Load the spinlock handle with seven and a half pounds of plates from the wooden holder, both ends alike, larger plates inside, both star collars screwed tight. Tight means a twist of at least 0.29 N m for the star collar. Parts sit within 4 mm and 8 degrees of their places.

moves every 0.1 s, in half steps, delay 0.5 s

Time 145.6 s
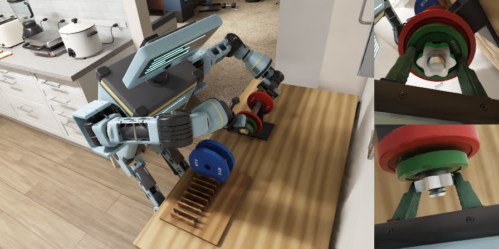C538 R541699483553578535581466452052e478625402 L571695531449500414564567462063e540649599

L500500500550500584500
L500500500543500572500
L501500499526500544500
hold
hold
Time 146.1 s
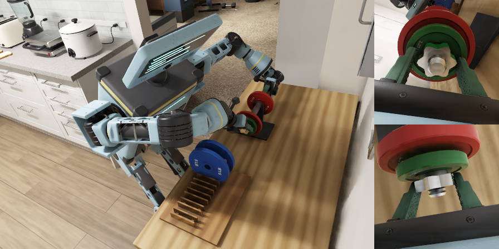C538 R541699483553578535581466453052e478625402 L570695531449500414482598511063e541647598

L500500500500500500460
L500500500500500500460
L500500500500500500460
L501498499499500499460
L500498500499500499490
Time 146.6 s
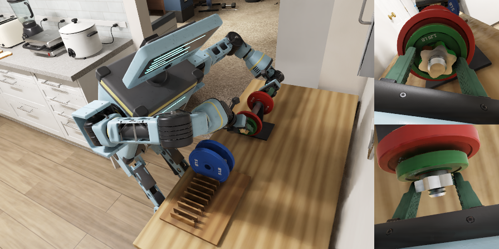C538 R541699483553578535581466453052e478625402 L571695531448500414437568538063e542647598

L501498499499500499490
L501498499499500499490
hold
hold
hold
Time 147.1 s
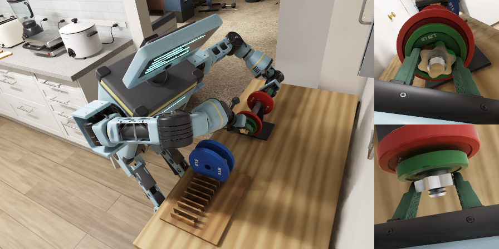C538 R541699483553578535581466453052e478625402 L570695531448500414437568538049e542647598

hold
L501498499475500460500
Re501500501 L501500499452500419500e496508504
L500500500443500406500
L500500500445502407500
R501500499 L500500500445502407500
L501500499445502407500
R504500499e501500501 L501500501445502407500e497510503
L501500501445502407500
